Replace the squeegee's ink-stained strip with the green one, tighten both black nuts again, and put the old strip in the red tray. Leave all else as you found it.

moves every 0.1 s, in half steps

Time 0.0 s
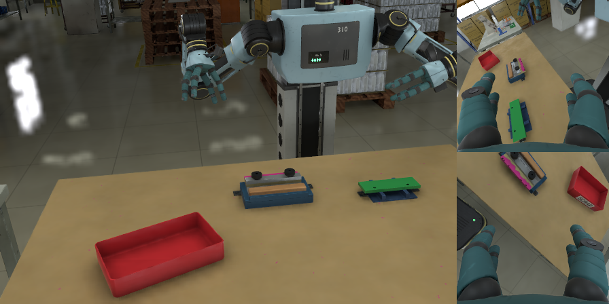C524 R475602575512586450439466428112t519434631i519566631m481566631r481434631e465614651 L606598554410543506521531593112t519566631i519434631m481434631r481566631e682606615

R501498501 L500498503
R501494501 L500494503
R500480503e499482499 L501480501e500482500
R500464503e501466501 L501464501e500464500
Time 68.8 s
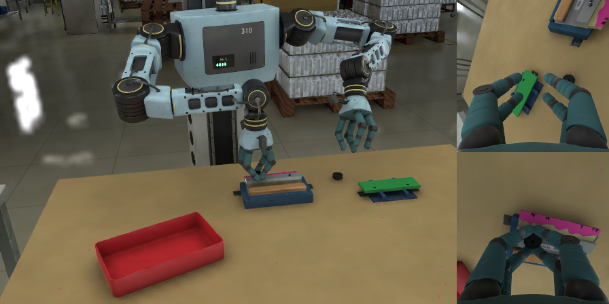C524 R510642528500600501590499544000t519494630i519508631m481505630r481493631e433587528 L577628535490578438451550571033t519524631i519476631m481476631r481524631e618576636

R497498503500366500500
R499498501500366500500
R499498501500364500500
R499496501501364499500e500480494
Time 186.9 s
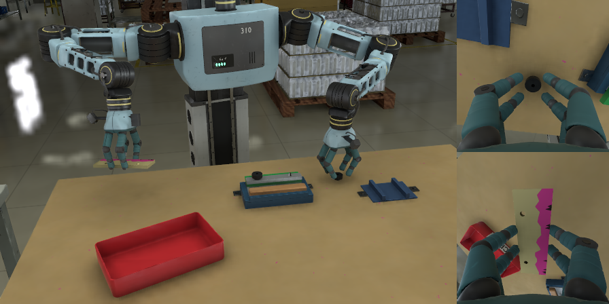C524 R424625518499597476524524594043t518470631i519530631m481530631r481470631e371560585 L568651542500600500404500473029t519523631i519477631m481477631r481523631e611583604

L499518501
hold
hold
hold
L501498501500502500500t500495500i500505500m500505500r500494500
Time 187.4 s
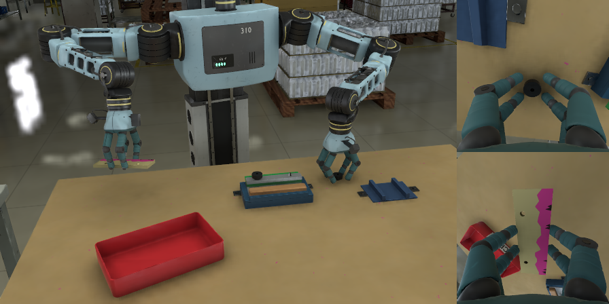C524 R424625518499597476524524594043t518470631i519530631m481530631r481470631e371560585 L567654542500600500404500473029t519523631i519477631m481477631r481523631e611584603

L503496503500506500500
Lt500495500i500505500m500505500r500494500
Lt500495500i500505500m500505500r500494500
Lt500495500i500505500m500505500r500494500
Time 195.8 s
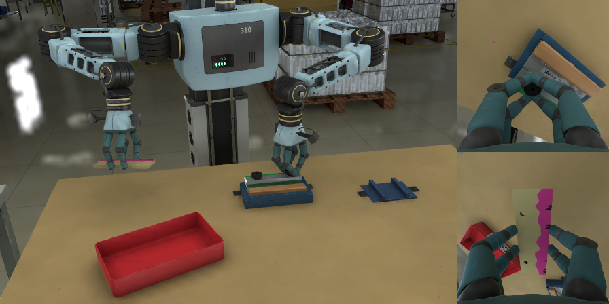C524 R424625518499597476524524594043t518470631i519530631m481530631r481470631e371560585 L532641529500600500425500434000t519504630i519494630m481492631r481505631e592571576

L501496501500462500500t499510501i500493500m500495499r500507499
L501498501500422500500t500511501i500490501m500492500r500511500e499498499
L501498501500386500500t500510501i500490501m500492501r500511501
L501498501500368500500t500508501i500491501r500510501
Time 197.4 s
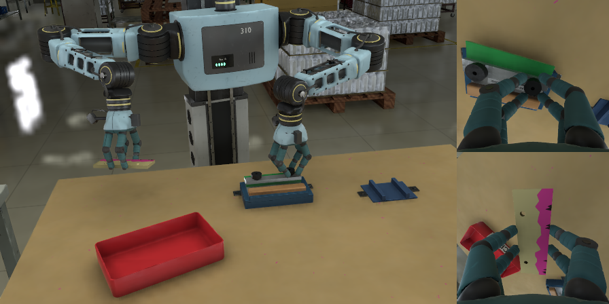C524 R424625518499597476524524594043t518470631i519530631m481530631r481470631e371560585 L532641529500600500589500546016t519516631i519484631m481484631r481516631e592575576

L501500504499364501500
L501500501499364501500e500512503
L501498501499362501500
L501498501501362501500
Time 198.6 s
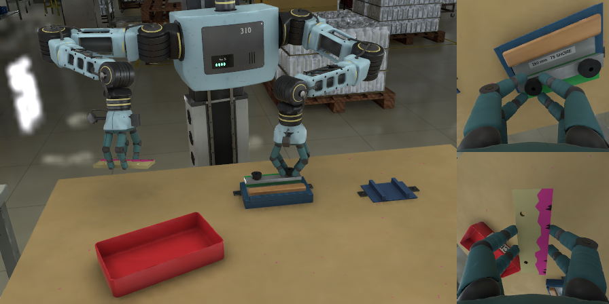C524 R424625518499597476524524594043t518470631i519530631m481530631r481470631e371560585 L532641529500600500401500516016t519516631i519484631m481484631r481516631e591582578

L500500503500388500500e499508501
L503498503499432499500
hold
hold
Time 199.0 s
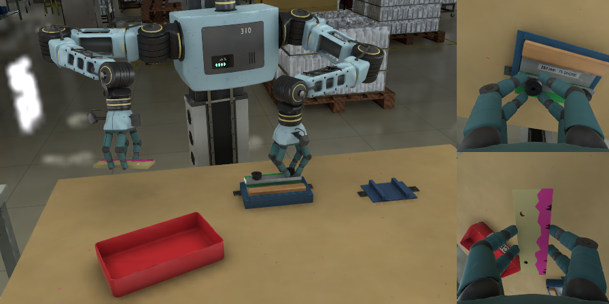C524 R424625518499597476524524594043t518470631i519530631m481530631r481470631e371560585 L532641529500600499406500466016t519516631i519484631m481484631r481516631e591583578

hold
hold
Lt500495500i500505500m500504500r500495500
L500500503500502500500
L500500503500504500500t500495500i500505500m500504500r500495500
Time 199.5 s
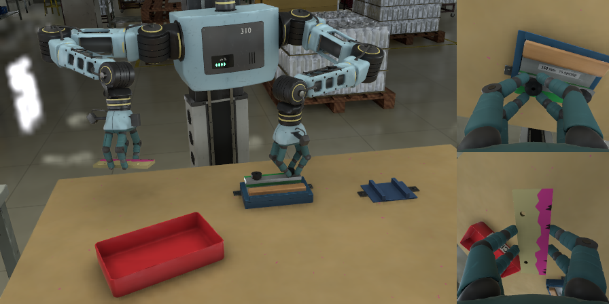C524 R424625518499597476524524594043t518470631i519530631m481530631r481470631e371560585 L532641529501600499406500466008t519512631i519488631m481487631r481512631e591583578

L501500501500508500500t500495500i500505500m500504500r500495500
L501500501500514500500t500495500i500505500m500504500r500495500
L501500501500520500500i500505500m500504500r500495500
L501500501500544500500t500500499i500506500m500505500r500494500
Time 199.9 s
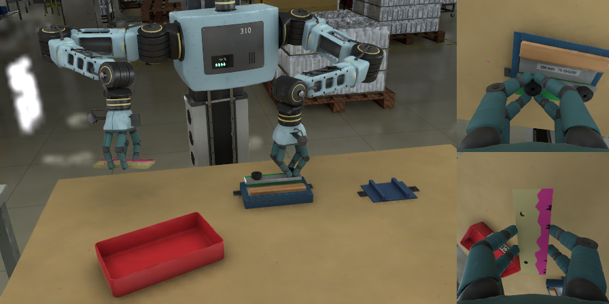C524 R424625518499597476524524594043t518470631i519530631m481530631r481470631e371560585 L532641529501600500403500475001t519508632i519491632m481490631r481509632e591583578

L503500503500582500500t500497499i500505498m500503499r500495498
L503500503500614500500t500494497i500509495m500508496r500490495
L500500503500630500500t500491496i500512493m500511494r500487493
L500500503500634500500t500491496i500512493m500511494r500487493e502482496
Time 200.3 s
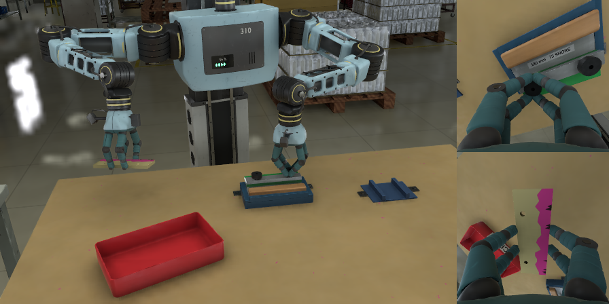C524 R424625518499597476524524594043t518470631i519530631m481530631r481470631e371560585 L532641529501600500409501540000t519506630i519493631m481493630r481507631e591582578

L501498501500636500500i500512494
L501498501500636500500r500488494
L501498501501636499500
L501498501501636499500e499484496
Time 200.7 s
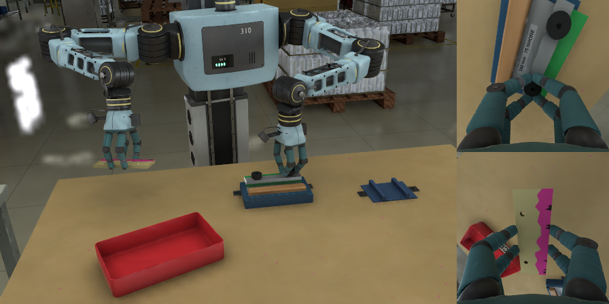C524 R424625518499597476524524594043t518470631i519530631m481530631r481470631e371560585 L532641529501600499468501595000t519506630i519493631m481493630r481507631e592579577

L501498501501636499500
L501498501501636501500
L501498501500638500500
L501498501500638500500e499486496
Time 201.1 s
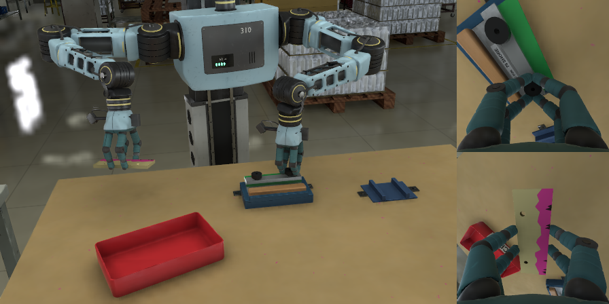C524 R424625518499597476524524594043t518470631i519530631m481530631r481470631e371560585 L532641529500600499548500588000t519506630i519493631m481493630r481507631e592577577

L501498501501636499500
L500498503501636499500
L500498503500636500500
L500498503500636500500e501486499
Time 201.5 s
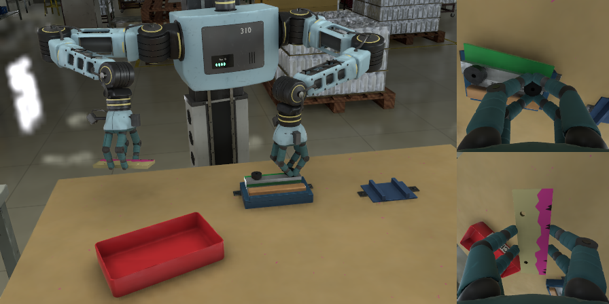C524 R424625518499597476524524594043t518470631i519530631m481530631r481470631e371560585 L532642529500600500597500524000t519506630i519493631m481493630r481507631e591575576

L501498501500636500500
L501498501501636499500
L501498501500636500500
L501498501500636500500e497490497
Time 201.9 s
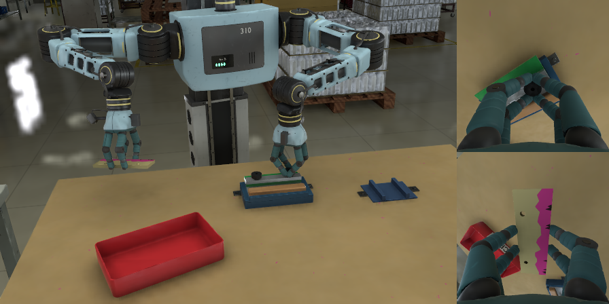C524 R424625518499597476524524594043t518470631i519530631m481530631r481470631e371560585 L532642529500600500583500444000t519506630i519493631m481493630r481507631e591573576

L500498503500636500500
L500498503499636499500
L500498503499636499500
L503498503500638500500e501486499
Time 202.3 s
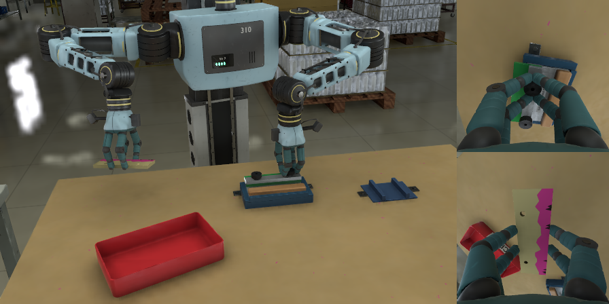C524 R424625518499597476524524594043t518470631i519530631m481530631r481470631e371560585 L532642529501600499515499401000t519506630i519493631m481493630r481507631e591572576

L503498503500638500500
L503498503500636500500
L501496501500636500500
L501498501500612500500
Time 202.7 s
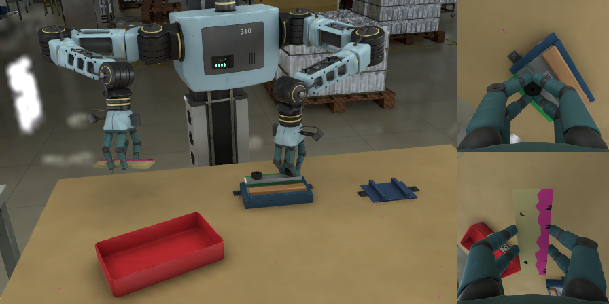C524 R424625518499597476524524594043t518470631i519530631m481530631r481470631e371561585 L532642529500600499438500422000t519506630i519493631m481493630r481507631e591571575

L500498503500568500500
hold
hold
hold
hold
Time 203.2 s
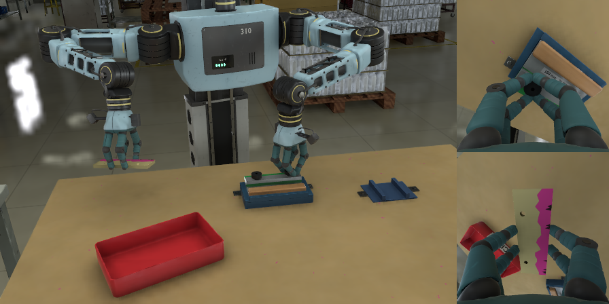C524 R424625518499597476524524594043t518470631i519530631m481530631r481470631e371561585 L532642529500600499423500436000t519506630i519493631m481493630r481507631e591571575

L501496501500496500500t499495497i500510495m500508496r500490495
L501496501500488500500t499501500i500503498m500501499r500497498
L501498501500460500500t499508501i500494500m500494501r500506500
L503498503500420500500t500510501i500492500m500492501r500509500e500496500
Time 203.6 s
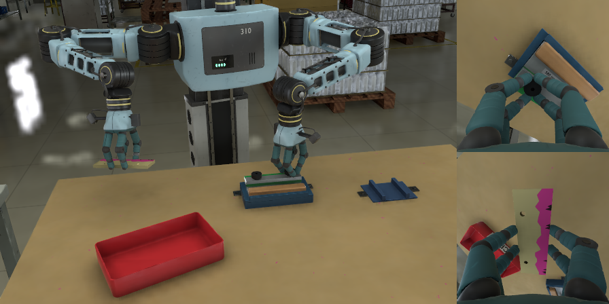C524 R424625518499597476524524594043t518470631i519530631m481530631r481470631e371561585 L532642529500600500433500426004t518510631i519490630m481489630r481509630e591571575

L503498503500386500500t500509501i500491501m500492501r500509501
L501498501500370500500t500505500i500493501r500508501
L500500503500364500500t500501500i500497500m500498500r500503500
L500498503500362500500i500499500e500504500
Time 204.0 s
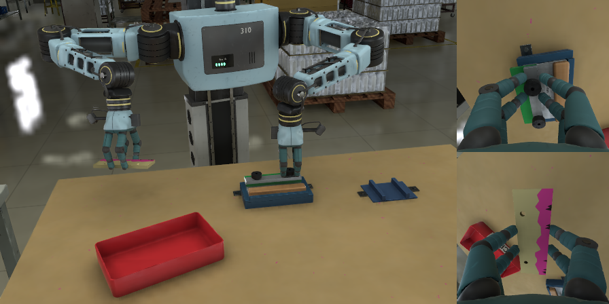C524 R424625518499597476524524594043t518470631i519530631m481530631r481470631e371560585 L532641529500600500505500400018t519517631i519483631m481483631r481517631e591571576

L500500503500362500500i500501500m500501500r500499500
L501500501500362500500
L501498501500364500500
L503498503500364500500
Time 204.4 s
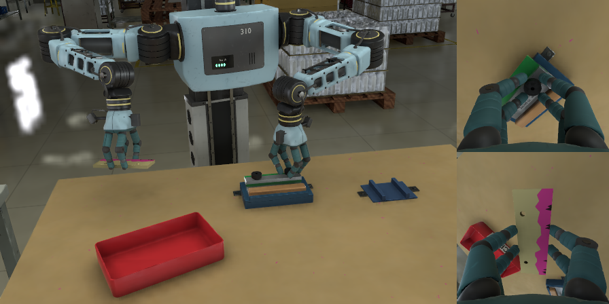C524 R424625518499597476524524594043t518470631i519530631m481530631r481470631e371561585 L532641529500600500577500437016t519516631i519484631m481484631r481516631e591573576

L501498504500364500500e503506503
L500500503500362500500
L501500501500362500500
L501500501499362501500
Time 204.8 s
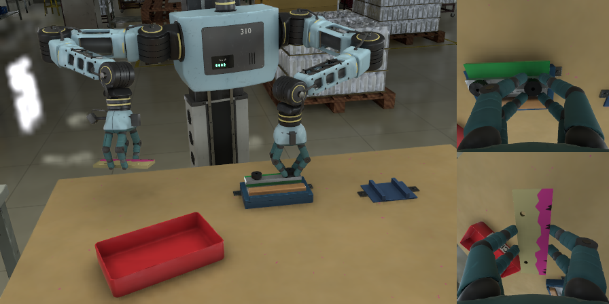C524 R424625518499597476524524594043t518470631i519530631m481530631r481470631e371561585 L532641529500600500599500515016t519516631i519484631m481484631r481516631e591574576

L501500501499362501500e499510501
L501498501499362501500
L501498504500364500500
L501500504500364500500e499510501
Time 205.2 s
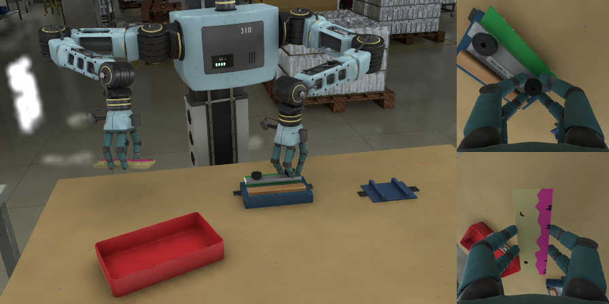C524 R424625518499597476524524594043t518470631i519530631m481530631r481470631e371560585 L532641529500600500555500583016t519516631i519484631m481484631r481516631e592576577

L501500501500364500500
L501500501499362501500
L501498501499362501500e500512503
L503498503499362501500
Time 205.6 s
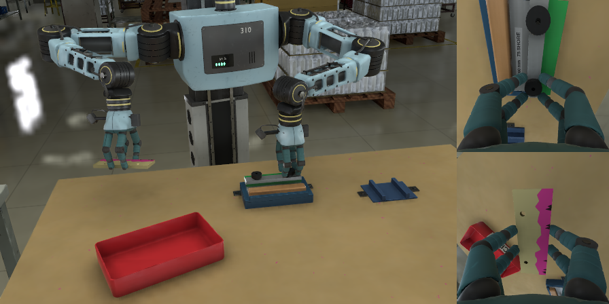C524 R424625518499597476524524594043t518470631i519530631m481530631r481470631e371560585 L532641529500600499475500597016t519516631i519484631m481484631r481516631e592578577

L501500504500362500500e499510501
L501500504500362500500
L501498501500364500500
L501498501499364501500e499512501
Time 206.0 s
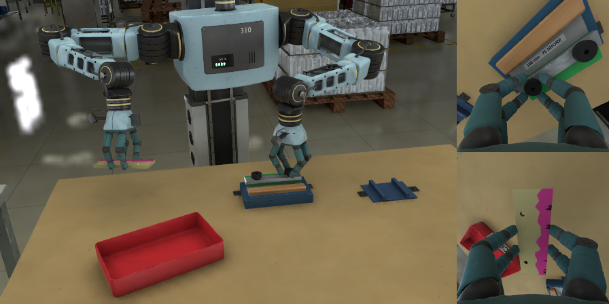C524 R424625518499597476524524594043t518470631i519530631m481530631r481470631e371560585 L532641529500600500411500546016t519516631i519484631m481484631r481516631e592580578

L501500501499362501500
L500500503500362500500
L500500503500388500500
L500498503500432500500
